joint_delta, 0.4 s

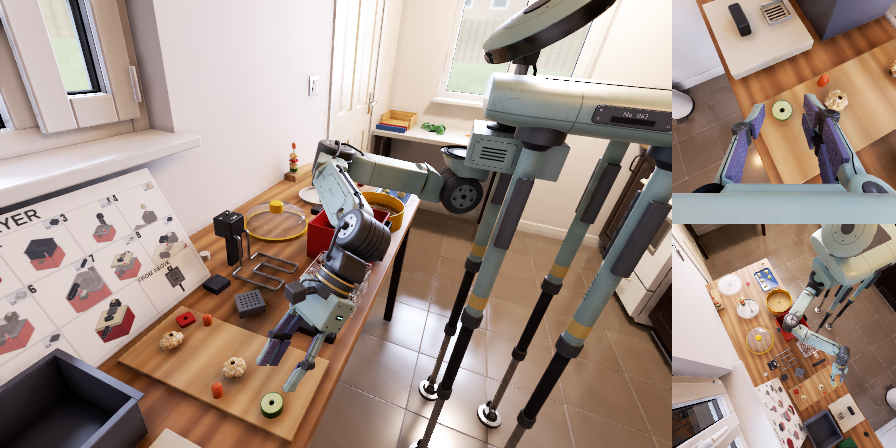R joints -23 101 -89 102 65 -72 -112, 426 622 90, 28 56 -78, 89 -45 0, 48. Torso joints 618. Base. Camera 248 925 546, 29 -83 -48, -93 -37 7

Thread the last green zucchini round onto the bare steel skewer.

R495496497493498504494500 B500500500
